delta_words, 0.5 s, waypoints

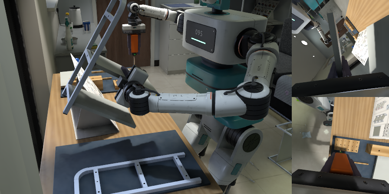R -69 463 1596, 0 100 -1, -97 0 -24, 42. L -83 348 944, -26 0 97, -51 85 -14, 12. Base. Camera 675, 0 43 90, 100 0 0

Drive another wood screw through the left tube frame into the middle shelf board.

R up 1 near 1 tipaway 1 ccw 1 close 10 L right 42 down 87 near 1 tipnear 10 cw 1 tipleft 36 close 12 B500500500
